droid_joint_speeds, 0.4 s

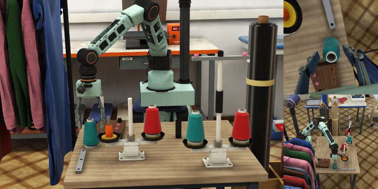R joints 14 38 -33 93 24 55 -55, 454 -321 100, 1 -1 -100, 0 -100 1, 76. Torso joints 229. Base. Camera 2078 -131 656, -97 2 -26, 2 100 -2

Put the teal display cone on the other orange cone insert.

[0.00, 0.00, 0.00, 0.00, 0.00, 0.00, 0.00, 0.68, 0.000, 0.000, 0.000, 0.000]
